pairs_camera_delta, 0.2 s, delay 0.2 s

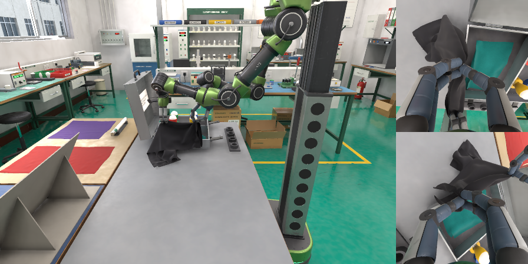R -13 -63 1315, -51 85 13, -85 -52 11, 0, tips 0 -4 141, 12 7 144, -12 7 144. L -185 -64 1318, 0 92 39, 0 -39 92, 0, tips 0 4 141, 12 -8 145, -12 -7 144. Base. Camera 634, -1 -92 -39

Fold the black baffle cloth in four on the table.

R: position x=+1 y=+3 z=+36 rotation rx=+3.2 ry=+0.9 rz=+0.4 thumb thumb_x=+0 thumb_y=+18 thumb_z=-10 index index_x=+0 index_y=-15 index_z=-8 middle middle_x=+0 middle_y=-16 middle_z=-8 | L: position x=+1 y=+4 z=+35 rotation rx=+3.2 ry=+0.0 rz=+0.0 thumb thumb_x=+0 thumb_y=-18 thumb_z=-10 index index_x=+0 index_y=+17 index_z=-8 middle middle_x=+0 middle_y=+15 middle_z=-7
